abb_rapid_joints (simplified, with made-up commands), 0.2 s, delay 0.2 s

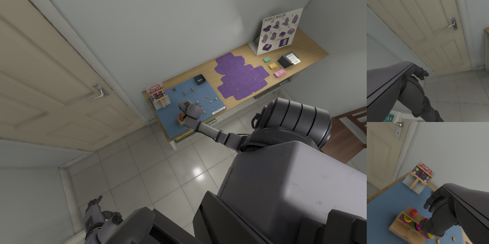R joints -17 6 97 -17 -50 39, 371 -357 1008, -2 -1 -100, 88 -48 -1, 28, tips 15 25 124, 22 69 126, 5 69 125, -11 40 66, -27 38 59. L joints -14 6 128 4 -77 4, 390 290 1165, 0 0 -100, -100 0 0, 96, tips 15 12 123, 26 -105 124, 5 -106 125, -16 -106 122, -40 -102 103. Torso joints 776. Base. Camera 187 -45 1861, 16 -27 -95, -86 -51 0
T_ROB_R: MoveAbsJ [-16.5,6.5,96.8,-16.7,-50.3,39.4], v10, fine, tool0;
T_ROB_R: g_MoveTo 28.2;
T_ROB_R: Set_thumb [15.1,25.4,123.9];
T_ROB_R: Set_index [22.4,68.5,125.7];
T_ROB_R: Set_middle [5.0,68.6,125.0];
T_ROB_R: Set_ring [-11.3,40.3,66.0];
T_ROB_R: Set_little [-27.0,37.6,59.1];
T_ROB_L: MoveAbsJ [-13.7,6.3,128.0,4.2,-77.2,4.0], v10, fine, tool0;
T_ROB_L: g_MoveTo 96.0;
T_ROB_L: Set_thumb [15.0,12.0,123.1];
T_ROB_L: Set_index [25.9,-105.4,124.4];
T_ROB_L: Set_middle [5.0,-106.2,125.3];
T_ROB_L: Set_ring [-16.1,-106.4,121.7];
T_ROB_L: Set_little [-39.7,-102.0,103.2];
Set_torso [776.2];
Set_base [0.0,0.0,0.0];

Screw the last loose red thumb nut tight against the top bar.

T_ROB_R: MoveAbsJ [-15.0,20.8,100.0,36.3,-50.6,-27.5], v1500, fine, tool0;
T_ROB_R: g_MoveTo 28.5;
T_ROB_R: Set_thumb [15.2,25.6,123.9];
T_ROB_R: Set_index [22.4,68.4,125.7];
T_ROB_R: Set_middle [5.0,69.3,124.6];
T_ROB_R: Set_ring [-11.3,40.2,66.1];
T_ROB_R: Set_little [-27.1,37.5,59.2];
T_ROB_L: MoveAbsJ [-13.7,6.4,128.0,4.1,-77.1,4.0], v10, fine, tool0;
Set_base [0.0,0.1,0.0];
